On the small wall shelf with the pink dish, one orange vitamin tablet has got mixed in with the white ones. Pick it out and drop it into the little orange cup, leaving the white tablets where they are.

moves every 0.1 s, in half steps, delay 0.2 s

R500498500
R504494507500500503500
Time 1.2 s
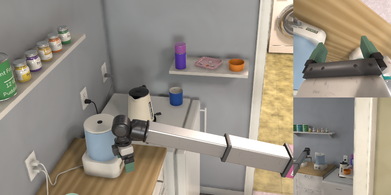C530 R463758560501600500537500407094e487716560

R512488517502500507500
R522480532502504513500
R530472547500512517500
R540466563502522516500
R549460574504530510500
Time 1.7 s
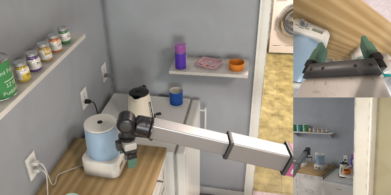C530 R466755565494600501535503406094e492714563

R553456578504534507500
R552456579503538506500
R552456579503538506500
R553458581506536506500
R554458579506536506500
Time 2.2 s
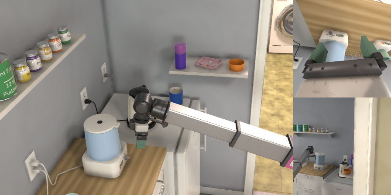C530 R479744586486599507505507400094e508705579

R554456579504536507500
R553456578504536507500
R553456581504536507500
R554456579503536506500
R554456579503538506500
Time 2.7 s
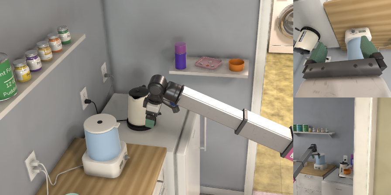C530 R494733608484597516470511405094e523696594

R554454579504538507500
R554456579503536508500
R556456581503536508500
R554454579504536507500
R554456579504536507500
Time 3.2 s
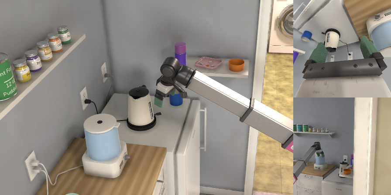C530 R509721631484596524439509422094e537686611

R554456579504536507500
R556456578503536506500
R554456579503536506500
R554456576502536504500
R554456574500538503500
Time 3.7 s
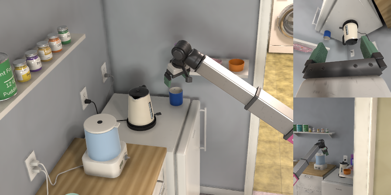C530 R524709653488594532415507447094e549677627

R554458576500538500500
R553458575499536499500
R553458572497536500500
R556458572499538501500
R554456574501538501500
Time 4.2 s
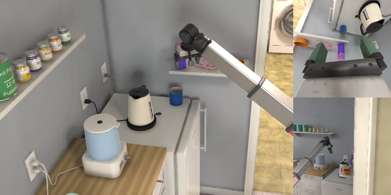C530 R539698674498594533402505480094e558666646

R553456575503536506500
R550460569504532507500
R544464561504530507500
R532470544504522504500
R521480528503514503500
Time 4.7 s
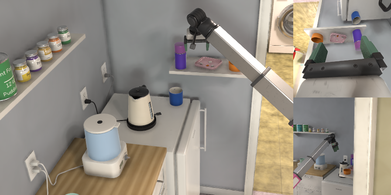C530 R553688695505594534401500513094e567656665

R512488514503508503500
R504494504
R501496499
hold
hold
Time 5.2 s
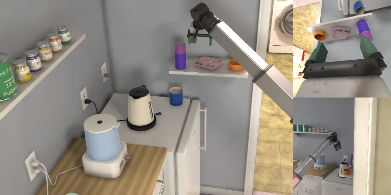C530 R557684701506593535403497523094e571652671

hold
hold
hold
R498496493
R498494493
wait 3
R502504504497502500460
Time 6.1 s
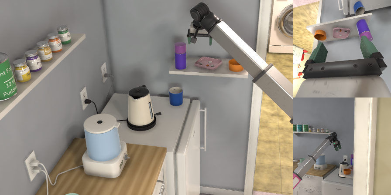C530 R557684700506593535403497523094e571652671

R506514511496504502460
R510524521494506503460
R513532529493508504460
R517544541490510504463
R520554549487512505500
R523562557486514506500
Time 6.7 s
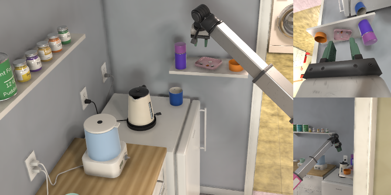C530 R559689705505595531404497527039e573656677

R524564562485514507500
R524566562485516507500
R524566562485516507500
R524568562486516506500
R526566560485516505500
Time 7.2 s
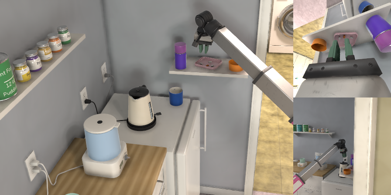C530 R565707722503598517409496540017e580671698

R523562555485514505500
R520554546487512505500
R515548536492508500500
R512538528496504499500
R508526518497502500500
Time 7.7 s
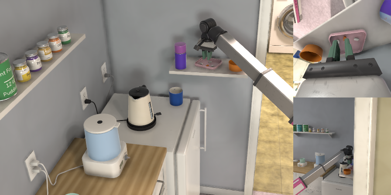C530 R571725738499600503415498553017e587687719

R504514510499502499500
hold
R501498499
hold
hold
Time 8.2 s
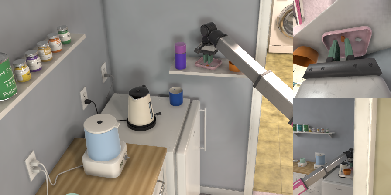C530 R573732743501600500417501555017e588693725

hold
R499498499
R499502499500502500500
R500506500500504500500
R500508500500504500500
R500508500501504501500
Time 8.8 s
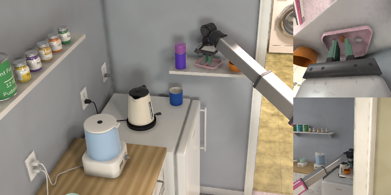C530 R573733743501600500417501556017e588693725

R500506500501506501500
R500506500500506500500
R499508501500504500500
R500508500500504500500
R499504499
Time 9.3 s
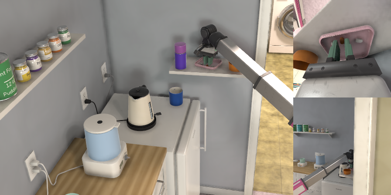C530 R574736744500600500420500560017e588696725

R500502497
R500502497
R500502497
R500502497
R500502497
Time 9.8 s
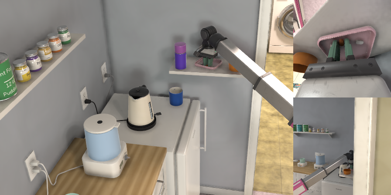C530 R574738744500600500421500561017e588698726

R500502497
R499502499
R500496497
hold
hold
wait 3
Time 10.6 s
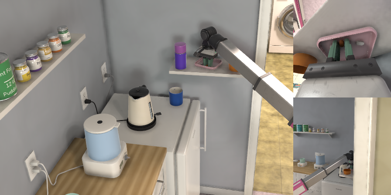C530 R574739744500600500421500561017e589699726

R499496499
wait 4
R500494497
hold
hold
hold
R500498497500500500494
hold
hold
hold
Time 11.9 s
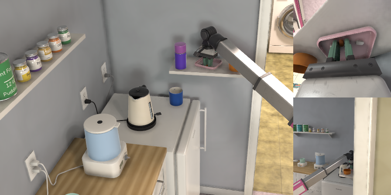C530 R574739744500600500421500561017e588699726

R500496497500500500497
hold
hold
R500484497500500500503
R501470499501500501500
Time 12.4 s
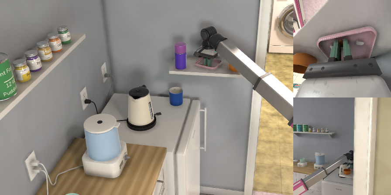C530 R574739744500600500421500561010e589699726

R503452497
R507440496503500503500
R532440486506500503500
R563450474506500503500
R584470467506500503500
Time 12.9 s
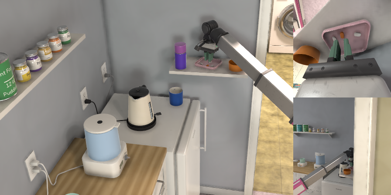C530 R575728744498600501421498561013e590690725

R594488465506500503503
R595498464504500501500
R591500465504500501500
R577502471503500503494
R559504476501500501500
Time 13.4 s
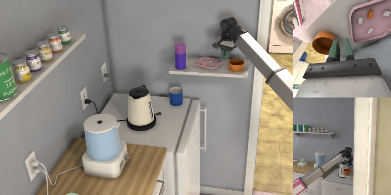C530 R599723736496600506421493561016e612686715

R539506485
R521504490
R510502493
hold
hold
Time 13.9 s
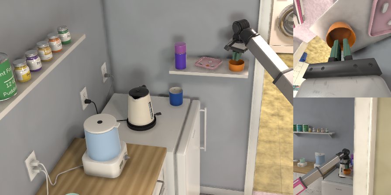C530 R611725731495600507421492561010e626688709

hold
R496494499500496500516
R490492502501488499500
R483490503503480500500
R477488503503474500500
R473486505503470500500
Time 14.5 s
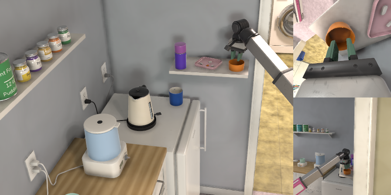C530 R610725732495600507417492556026e625688709

R469486506503466500500
R468488508504464498500
R468488508504464498500
R468490508506464500500
R466492509509464503500
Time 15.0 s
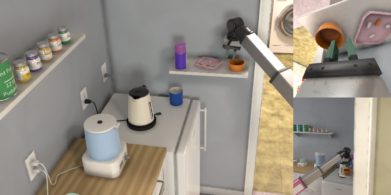C530 R602722734493599508404491528026e619685711

R466496509511464503500
R468498508513466504500
R468498508511466503500
R468500508510466501500
R466504509510466498500
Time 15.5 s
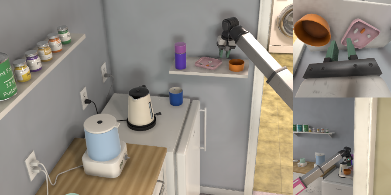C530 R593722737487598514401488494026e613685712

R468506508510464498500
R468506508507464498500
R469506506506464497500
R469506506506464494500
R469508506504464493500
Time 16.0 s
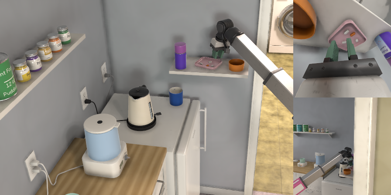C530 R584724741483597516409491460026e607687714

R469512506503464494500
R472514506503466494500
R473514505501466493500
R475514506501466493500
R479516505500470494500
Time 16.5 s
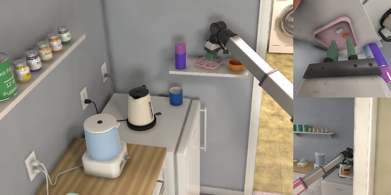C530 R576728743484598514427497432026e599690718

R482516502501476496500
R486512500500486497500
R489508500
hold
R497498497
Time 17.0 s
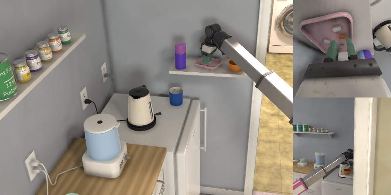C530 R571733744485598510443500418026e593694721

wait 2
R500498497
R500500497
R500504497
R500506497
R500508497
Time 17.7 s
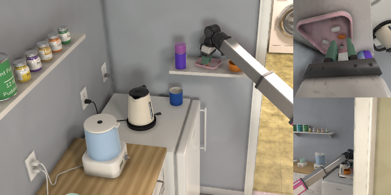C530 R571734745485598510443500418026e593695721

R500508497
R500508497
R500506497
R499504499
R499502499
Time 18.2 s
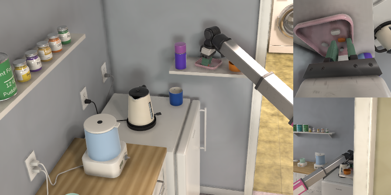C530 R571736744485598510443500418026e593697721

R500502497
R500502497
R500502497
R500502497
R500496497
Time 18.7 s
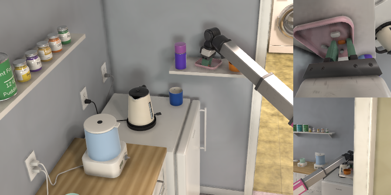C530 R571738744485598510443500418026e593699721

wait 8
R500494497500500500497
hold
hold
R499498499501500499497
hold
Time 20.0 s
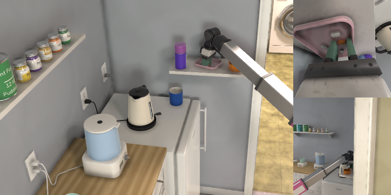C530 R571738744485598510443500418023e593699721

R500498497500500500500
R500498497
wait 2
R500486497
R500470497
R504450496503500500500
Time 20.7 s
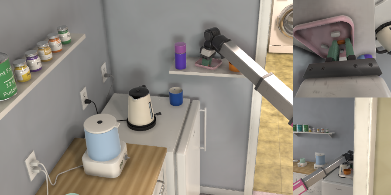C530 R571738745486598510443500418020e592699721

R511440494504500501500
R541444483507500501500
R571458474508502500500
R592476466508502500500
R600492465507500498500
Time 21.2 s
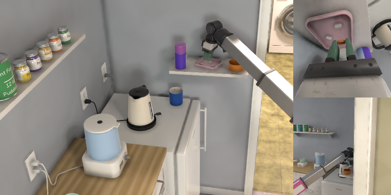C530 R575726743485598513443502418021e596689719

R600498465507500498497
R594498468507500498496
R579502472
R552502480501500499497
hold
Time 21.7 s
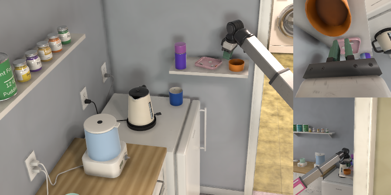C530 R601724735486597520443508419016e621688707

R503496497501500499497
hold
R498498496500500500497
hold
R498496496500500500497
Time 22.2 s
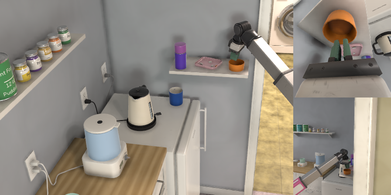C530 R608724733487597521443510419010e627689704

R500496497500500500525
R494498500
R484498502500500503500
R472498506500500506500
R462500511500500506500
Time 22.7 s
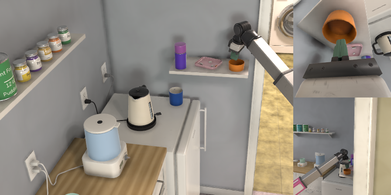C530 R607725733486597521443509419013e626689704

R448500514500500508500
R437500517500500511500
R433506522500500511500
R434512520499498510500
R445518514499498510500
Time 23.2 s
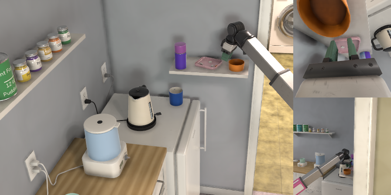C530 R595726737479596520442505419029e618690708

R461524510500500508500
R477522503
R489514500
R496506499
R499500499
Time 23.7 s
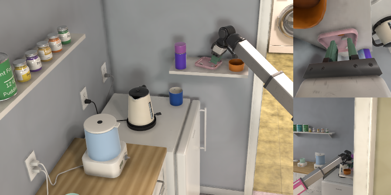C530 R582732741472594520442500418029e610696713

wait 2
R500498497
R500500497
R500504497
R501506499
R501506499
